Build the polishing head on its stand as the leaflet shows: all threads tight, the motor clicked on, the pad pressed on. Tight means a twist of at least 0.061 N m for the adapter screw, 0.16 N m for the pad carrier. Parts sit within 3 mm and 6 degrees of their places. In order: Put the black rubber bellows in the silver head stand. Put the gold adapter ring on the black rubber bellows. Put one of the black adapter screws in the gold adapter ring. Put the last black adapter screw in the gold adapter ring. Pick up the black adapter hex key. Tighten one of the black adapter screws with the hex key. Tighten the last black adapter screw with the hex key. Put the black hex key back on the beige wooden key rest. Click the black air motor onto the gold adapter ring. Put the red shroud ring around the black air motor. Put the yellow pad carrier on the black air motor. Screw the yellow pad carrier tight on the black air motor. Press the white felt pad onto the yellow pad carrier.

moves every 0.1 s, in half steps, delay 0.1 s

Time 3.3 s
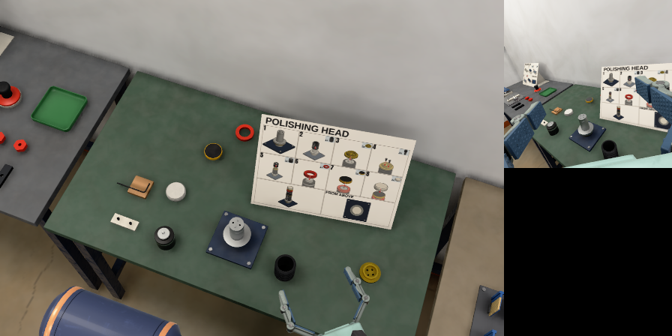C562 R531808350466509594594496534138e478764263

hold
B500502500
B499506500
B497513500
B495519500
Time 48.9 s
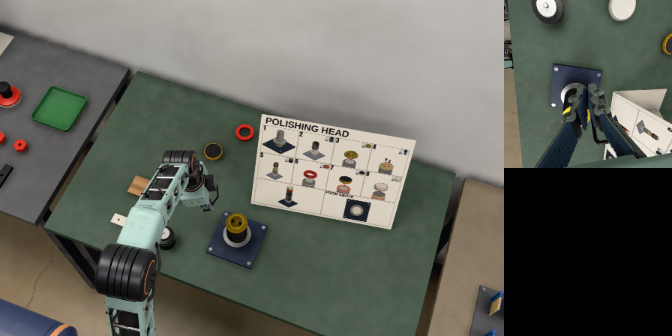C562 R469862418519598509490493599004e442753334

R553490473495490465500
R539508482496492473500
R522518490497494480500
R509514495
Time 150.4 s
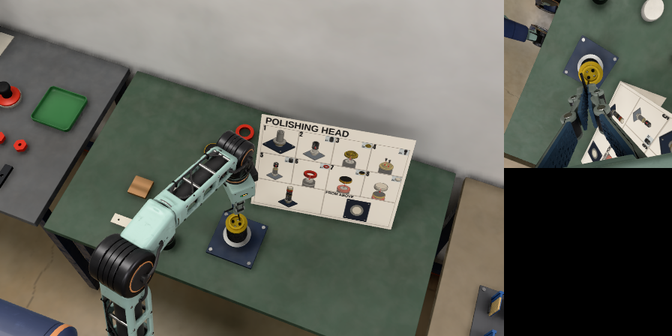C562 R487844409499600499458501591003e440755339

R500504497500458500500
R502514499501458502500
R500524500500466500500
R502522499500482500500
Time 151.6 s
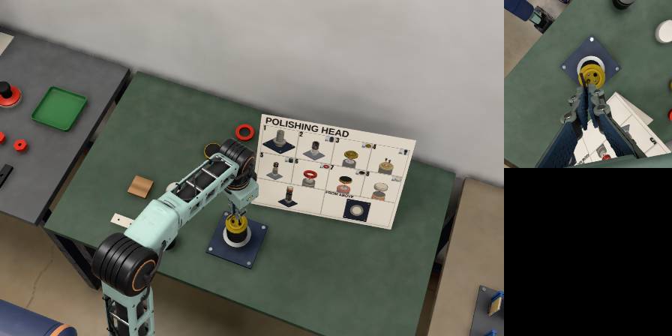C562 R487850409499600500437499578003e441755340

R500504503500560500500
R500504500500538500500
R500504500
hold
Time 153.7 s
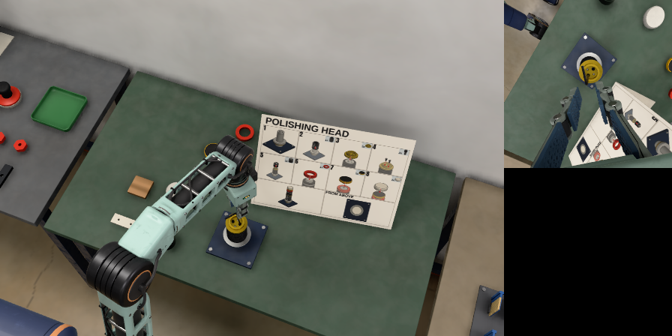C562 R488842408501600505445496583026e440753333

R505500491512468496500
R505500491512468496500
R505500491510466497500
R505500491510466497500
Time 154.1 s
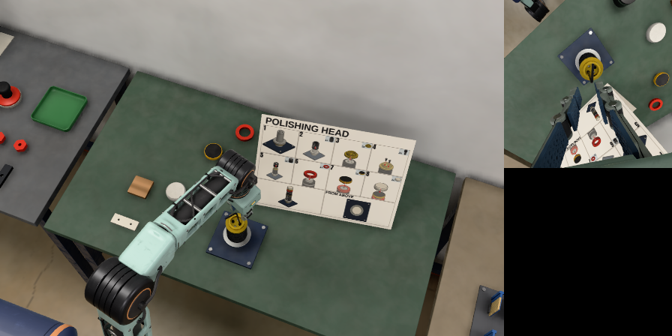C562 R489842406501599514425492566026e441751325

R505500491511468494500
R505500491511468494500
R505500491510466497500
R507500489510466497500
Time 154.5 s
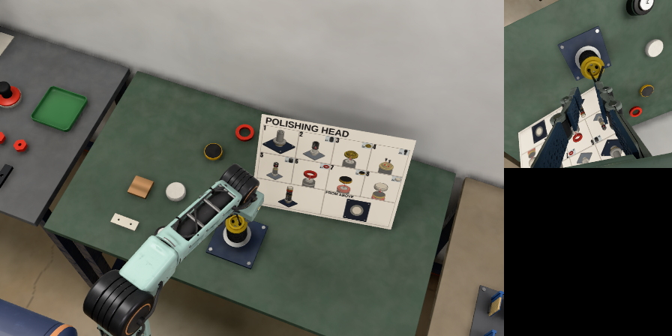C562 R490842404500597522410490543026e441750319

R507502489512468496500
R505500491512468496500
R505500491512466496500
R505500491510468497500
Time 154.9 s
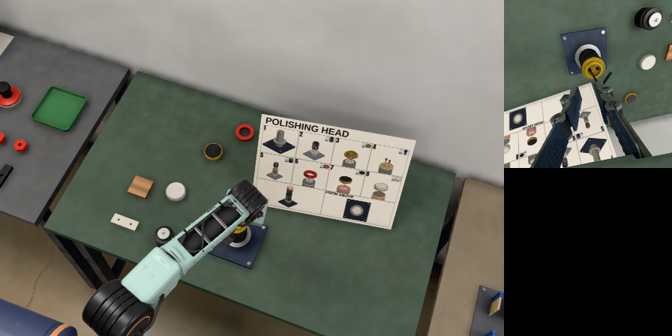C562 R492842402496595531402490518026e441750315

R504502489509466495500
R505500491511466494500
R505500491512466496500
R505502491510466497500
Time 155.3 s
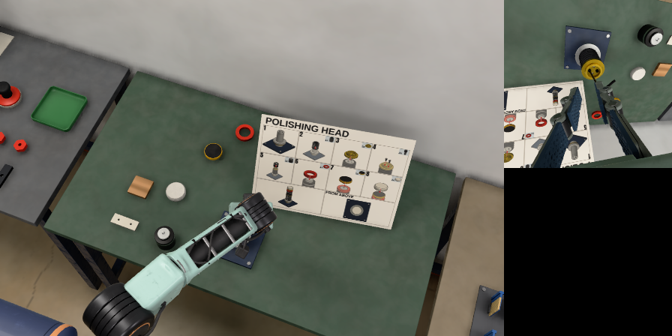C562 R493842400490592537401493491026e442750314

R504504492510468497500
R503508495510468497500
R500516497509468495500
R494542515507478497500
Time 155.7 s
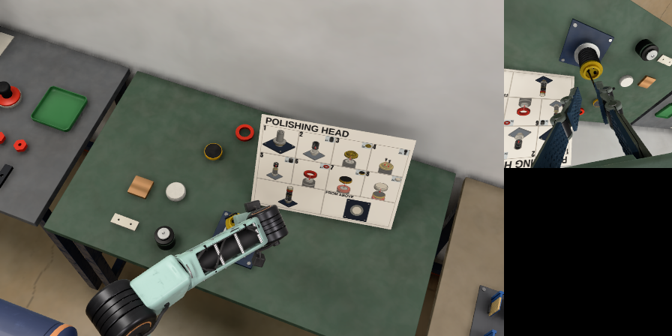C562 R494843398483590541405496469026e443750316

R487566528
R485564530500498500500
R489548522
R496524511
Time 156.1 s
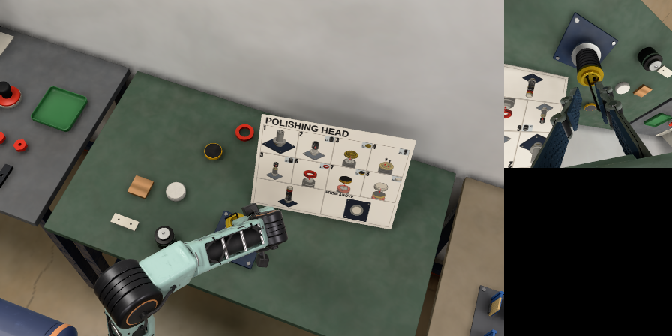C562 R492855403479588542410499457026e444752326

hold
hold
hold
hold
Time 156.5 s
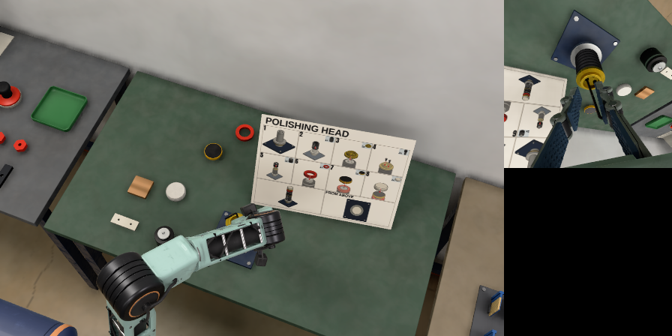C562 R491858404479588542410499457026e445752328

R497508503505496496496
R495514504511494491500
R493516503512492490500
R493516503510492490500
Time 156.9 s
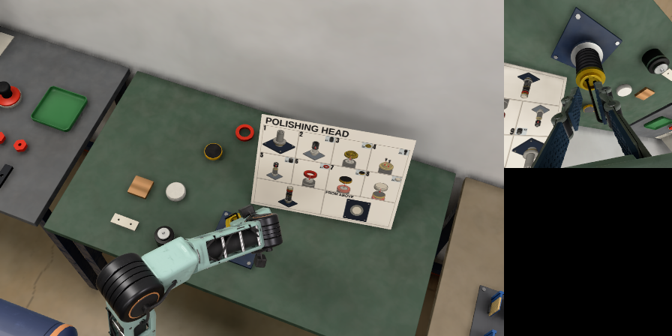C562 R490859405481587545411504455022e445752327

R495516507505496493500
R496516508
R498518510502500499500
R498518510
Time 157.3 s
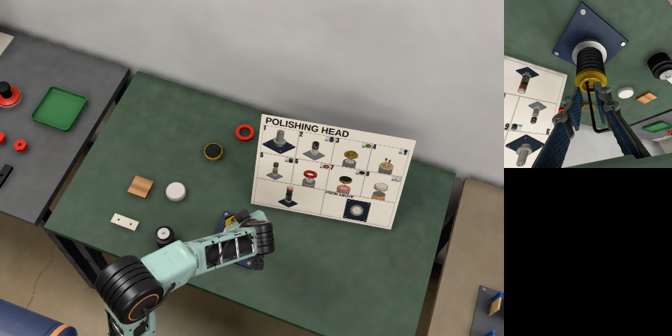C562 R489863406483586549413511452022e445752327

hold
R501504502
R500500500
hold
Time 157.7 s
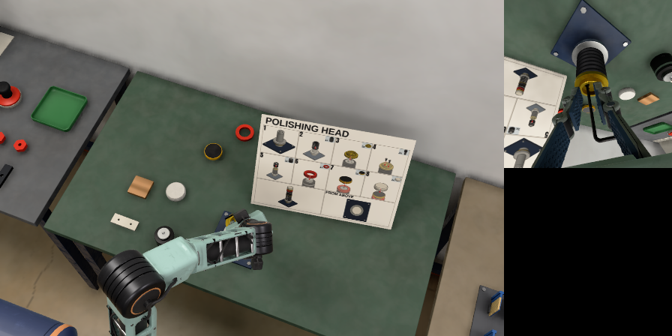C562 R489865407484585549413511452022e445752330

R500500500500500500478
hold
hold
hold
hold
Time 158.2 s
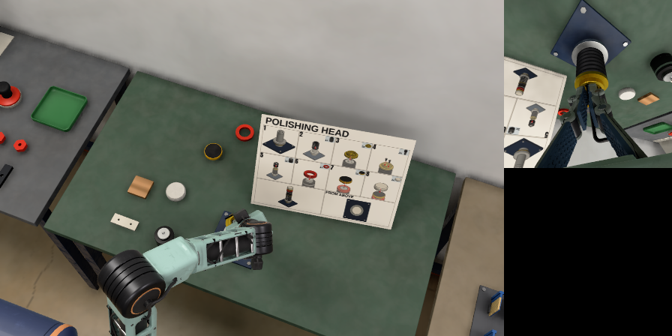C562 R489865407484585549413511452004e445752330

hold
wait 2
R494482502497504503500
R485468507493508508500
R473480514487516513500
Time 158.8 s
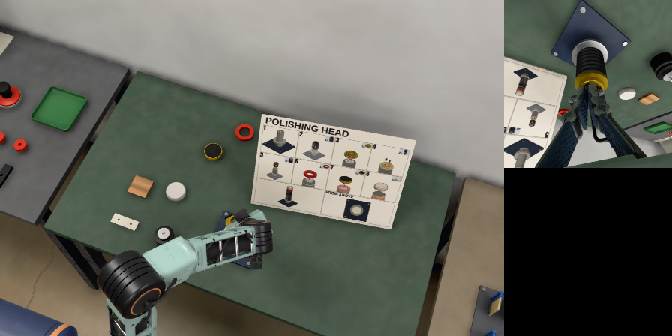C562 R489864408484586549412510453004e445752329

R462504520484522518500
R456514525482524519500
R456514522482524519500
R456514522481526521500e487510541
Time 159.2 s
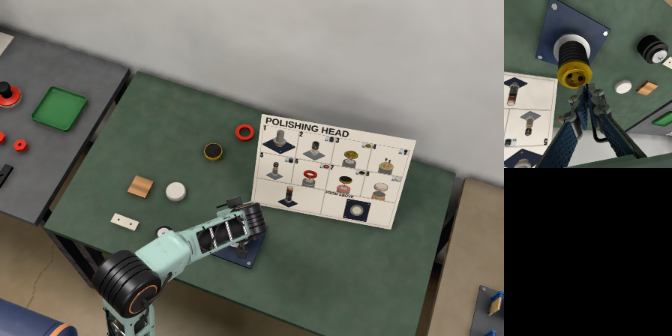C562 R481863411480589541406494466004e443752330

R456514522481526521500
R458514524481524521500
R458514521481524521500
R458514521482524519500
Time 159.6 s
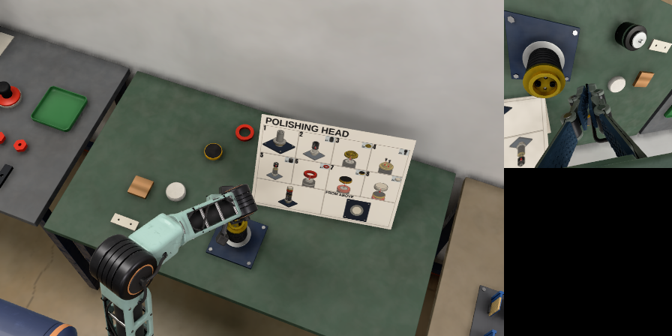C562 R471866416473591531404476488004e440755339

R456514522482526519500
R456514522481526521500
R458514524481524521500
R456514522481524521500
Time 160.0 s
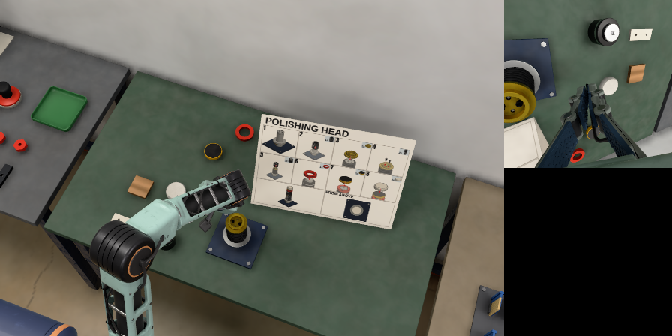C562 R462869421465591523408462511004e438758348

R456514522481526521500
R459512523482526519500
R458512521482526519500
R456514522481526521500
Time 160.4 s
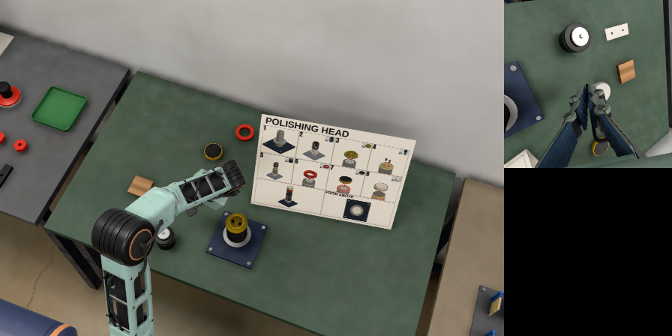C562 R452872426455588517419452535004e437763356

R456514522481526521500
R459514523482524519500
R458512524482524519500
R455512523481526521500e492526532
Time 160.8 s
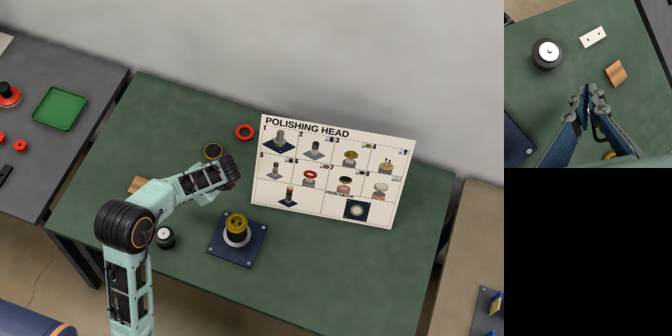C562 R442875430446583514435449556004e436767363

R456514522481526521500
R459514523481526521500
R459512523481526521500
R456512522482526519500
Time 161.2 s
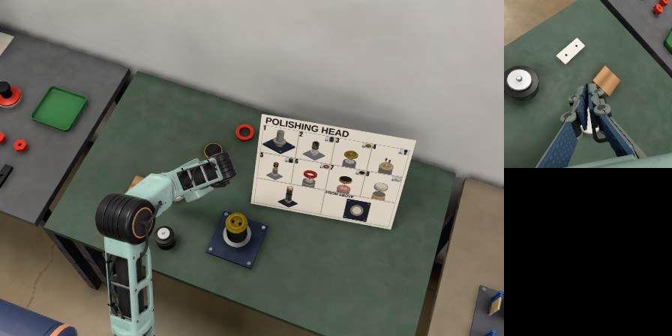C562 R432878435436576513456451575004e435773370

R456512522482524519500
R458514521481524521500
R458514524481526521500
R458514524482526519500
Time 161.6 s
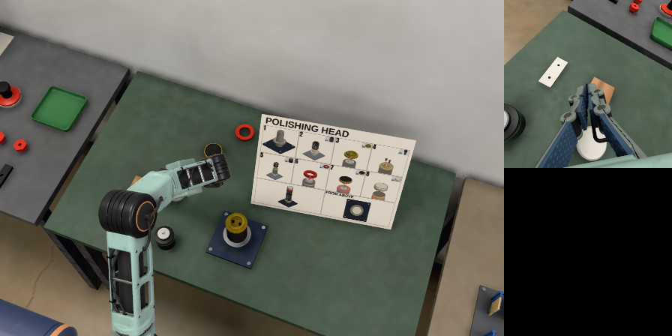C562 R423881440428568514479459589004e435777375

R458514524481526518500
R456514522479526519500e488518517
R456512522481526521500
R459516523481526521500
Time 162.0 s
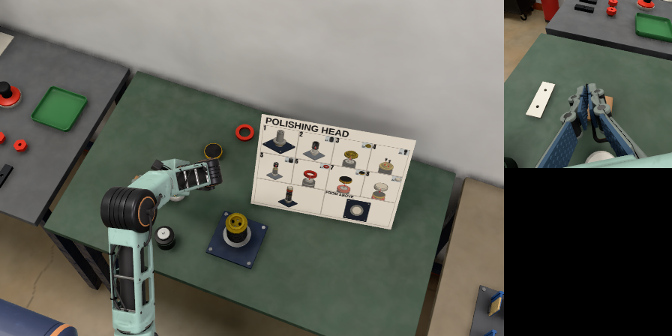C562 R413884446422559519502472596004e433782379

R462518523482526519500
R463524522482526519500
R468526515483524517500
R479530512486520514500
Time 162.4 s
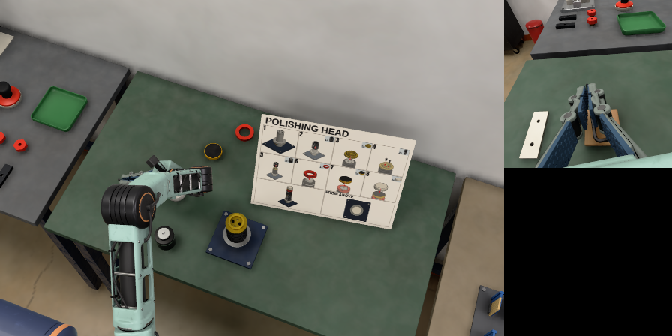C562 R404888450418551527524489596004e433786382

R488528507490514510500
R497520503495508507500
hold
R499500498
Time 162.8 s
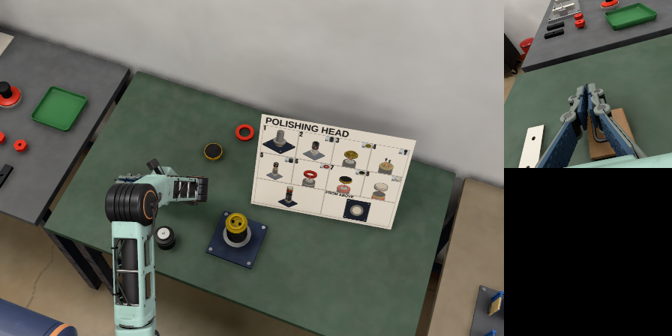C562 R401894452417546532536499593004e433790385

R499500498499500498500
hold
hold
R501510502
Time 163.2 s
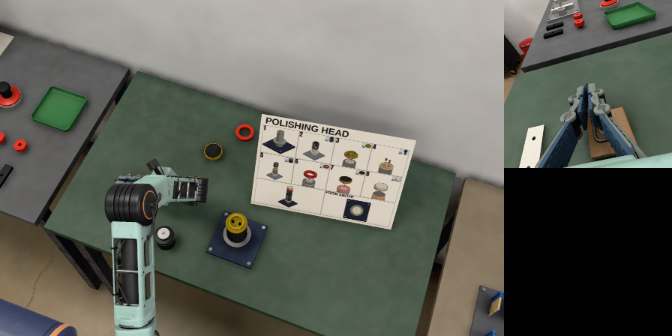C562 R401894452417547532536500593004e433790385

R501518502502500499500
R501520502
R501516502e495514509
R501514502
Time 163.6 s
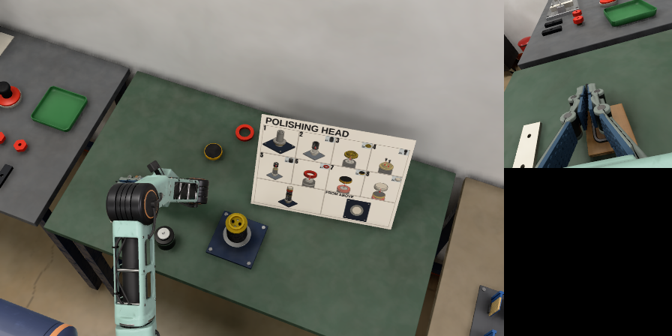C562 R401897452418547532536499593004e433792386

R500510500
R500504500
hold
hold
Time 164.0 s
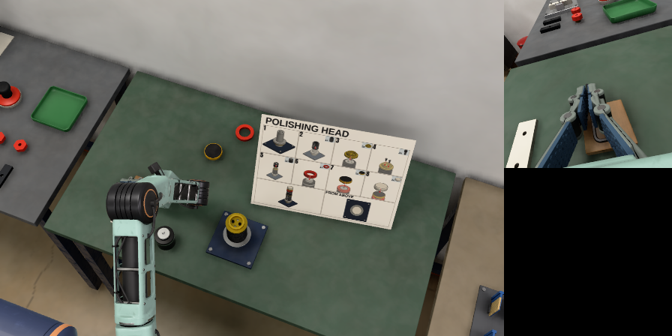C562 R401899452418547532536499593004e433794388

R500500500500500500514
hold
hold
hold
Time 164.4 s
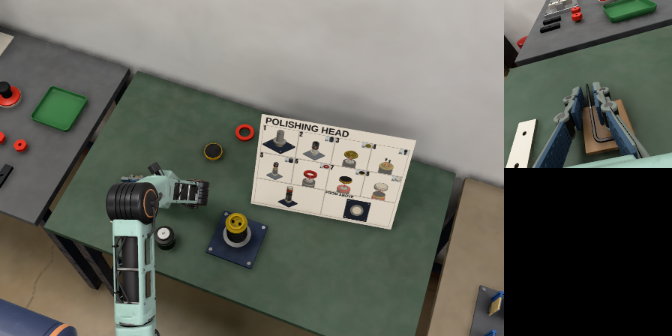C562 R401899452418547532536499593020e433794388

hold
hold
R502476499
R507452492500500497540
R526446469498504494540
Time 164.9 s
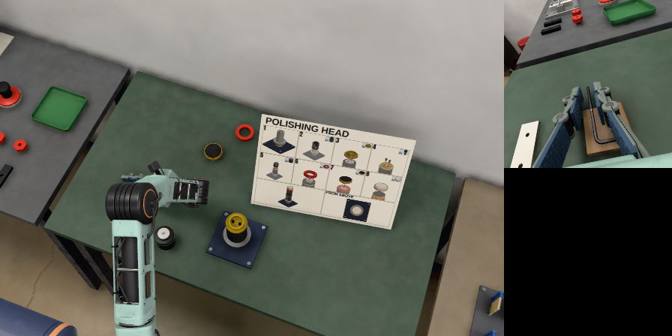C562 R402895452418547532536498593020e433792387

R543454445494508492540
R556458432491508489540
R559462427492508486535e500438439
R561464426492510486500
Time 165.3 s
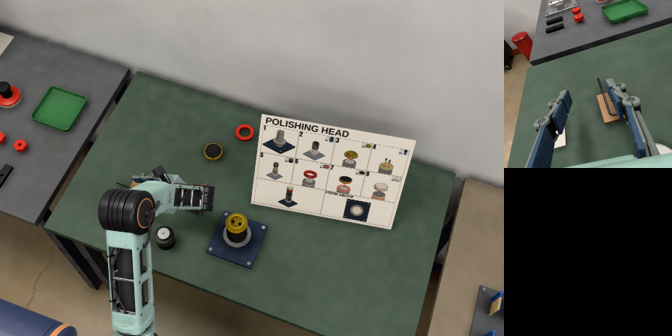C562 R412885440424554535541499591067e434778376

R559464427490508488500
R561464426490508488500
R561464426492508486500
R561464426492508486500
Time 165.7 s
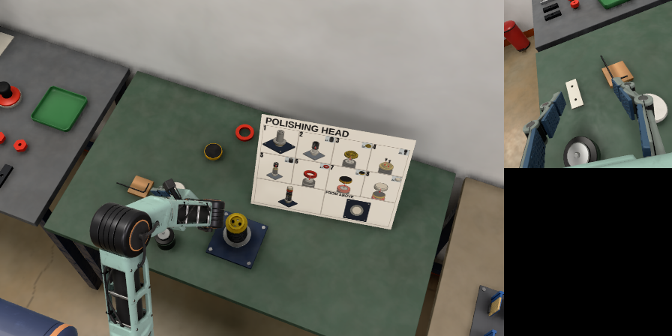C562 R426877424433564537549500587081e435765360

R560468428490510488500
R557486431489510486500
R550504437490510485500
R525526464491508489500
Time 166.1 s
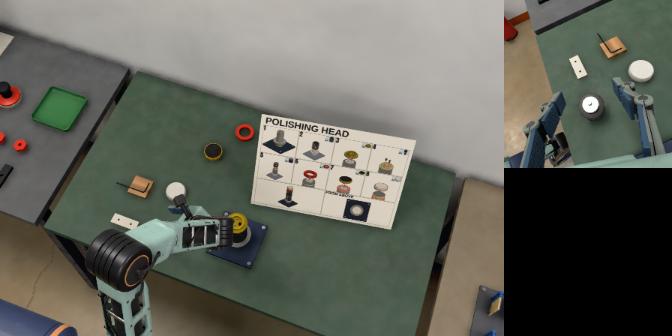C562 R438872408443572538555500583081e438756342

R505540491494504492500
R497530503
R498510501
hold
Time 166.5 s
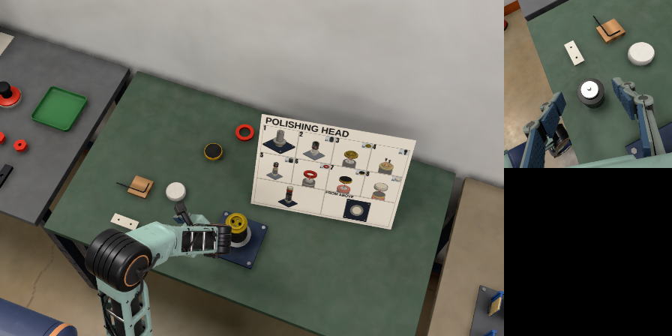C562 R440878405447576537558500582081e438755341

hold
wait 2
R495522504
R489546509e490522552
R488554510e489528560
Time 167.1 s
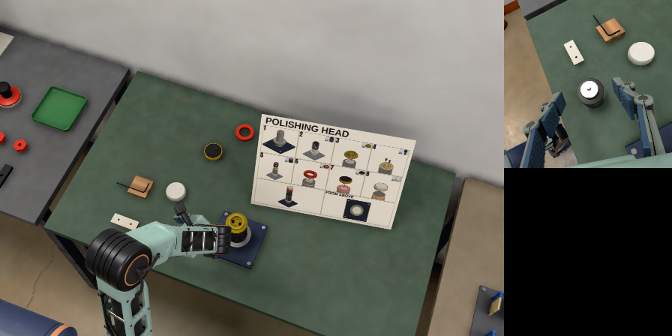C562 R439880406447576537558500582081e437756344

R489548509e494526553
R491540508
R491536508
R491532505
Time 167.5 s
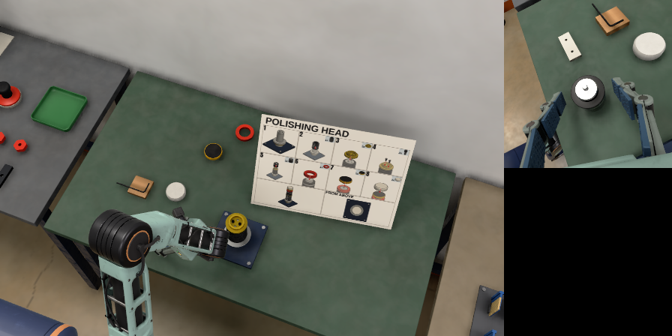C562 R437889408447576537557500582081e436762356

R494528505
R495516504
R498506501
hold
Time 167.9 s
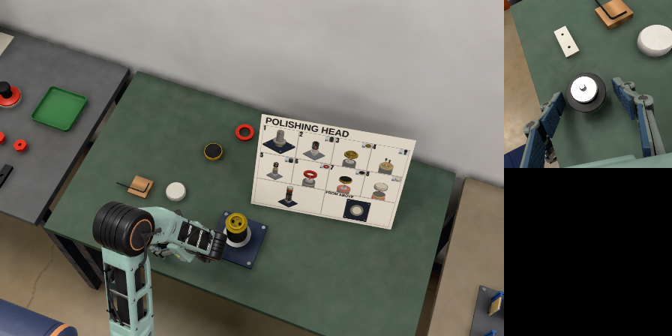C562 R435896409447576537558500582081e436766361

hold
R500498500500500500465
hold
R500500500
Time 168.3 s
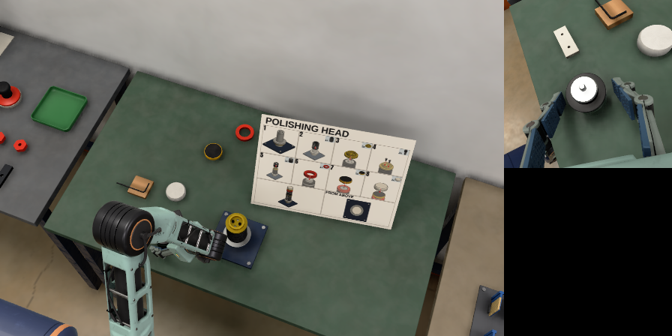C562 R435896409447576537558500582079e436766361

hold
hold
hold
hold
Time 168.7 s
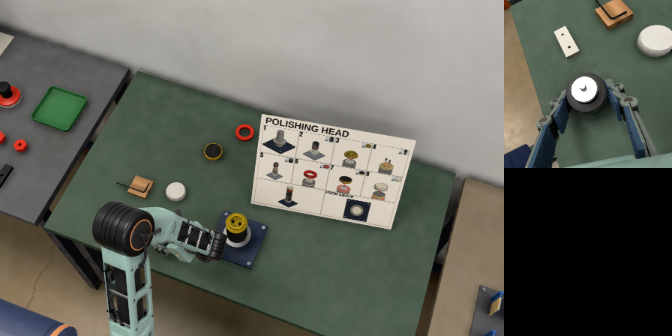C562 R435896409447576537558500582055e436766361

hold
R503476500500502500500
R508450501500504500500
R530432499500514500500
R551428500500524500500
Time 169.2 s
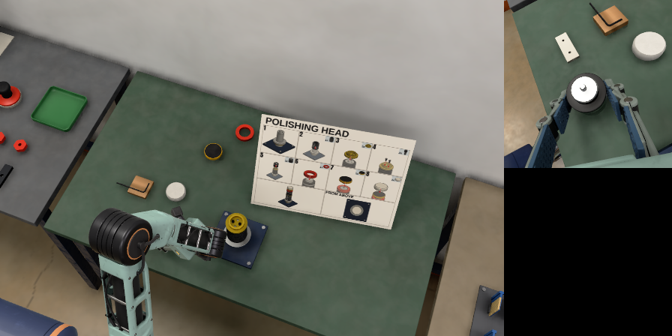C562 R437889409449577539560500580055e436762356

R567428500501532502500
R571432499501534502500
R575430501500536500500
R575430501500534500500
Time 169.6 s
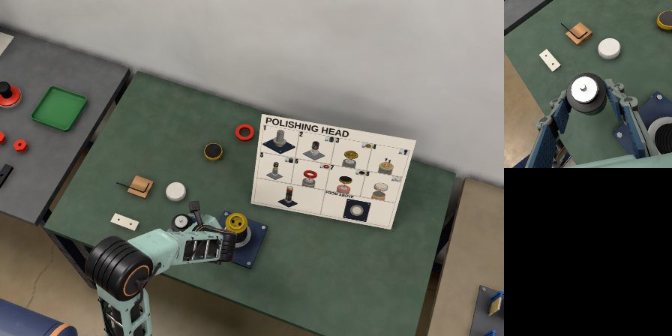C562 R452874409459576550578500563055e438754337

R575434501500534500500
R575438501500534500500
R577440503501536502500
R575450501501536502500
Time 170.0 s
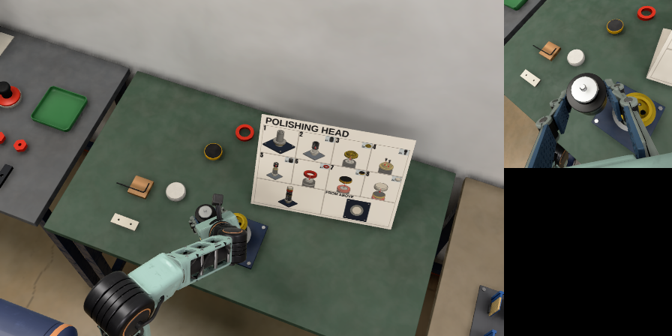C562 R469859409474576559592501540055e441751319

R577474500500534500500
R571502499500530500500
R550524501502522499500
R523534500500514497500
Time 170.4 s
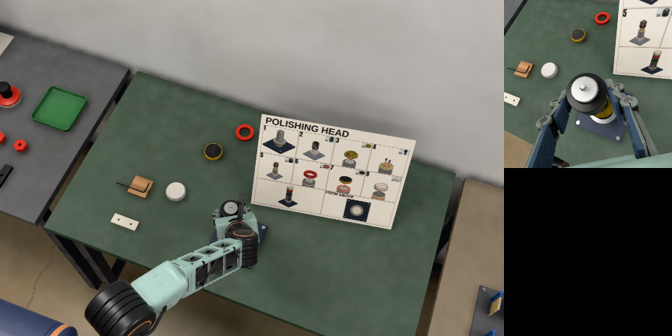C562 R484856410488576564599501517055e442750315

R509524498499508498500
R502508499
hold
hold
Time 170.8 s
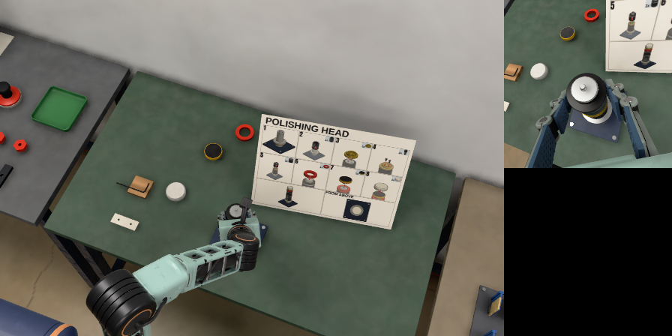C562 R486860410492577564599501512055e442751320

R498506501
R500514500503500500500
R499518498
R500514497
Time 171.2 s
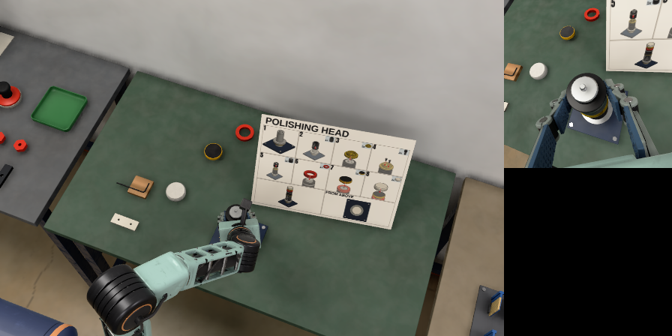C562 R486862410491576564599501512055e442751322

R500512500
R500512500
R499510498
R499510498
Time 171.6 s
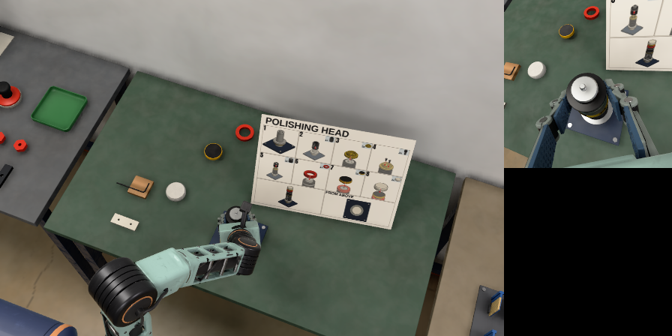C562 R486865410492575565599500512055e442751326

hold
R500510500
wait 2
R500506500
R500502500
R500498500
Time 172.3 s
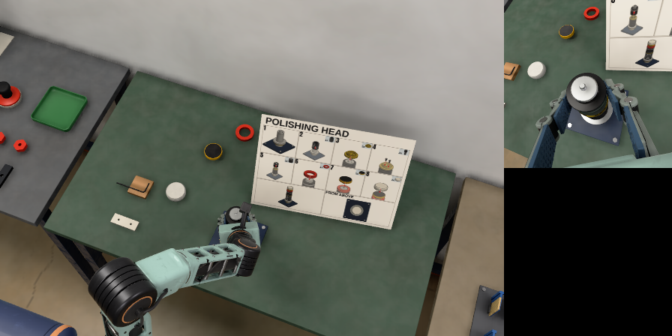C562 R486865410492575565599500512055e442751326

R500496500
R500494500
hold
R500494500500500500500
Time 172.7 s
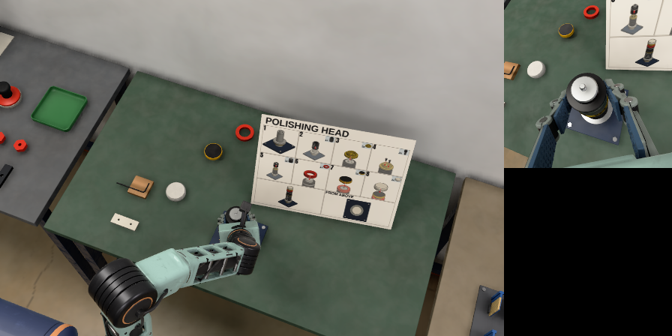C562 R486865410492576564599500512055e442751325

hold
hold
R500496497
R500500500501500502516
